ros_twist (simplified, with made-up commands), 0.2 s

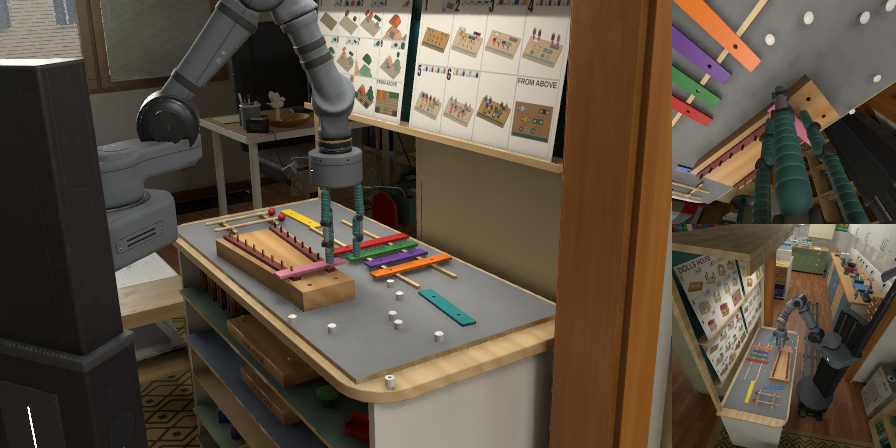R 388 -269 89, 0 1 -100, -57 -82 0, 53. Base. Camera -839 -883 586, 85 43 -31, 44 -90 -4

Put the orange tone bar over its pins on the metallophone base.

twist: {linear: {x: 0.171, y: -0.153, z: -0.032}, angular: {x: 0.01, y: 0.02, z: 0.05}}
gripper: {position: 0.053}
cmd_vel: {linear: {x: 0.000, y: 0.000}, angular: {z: 0.00}}
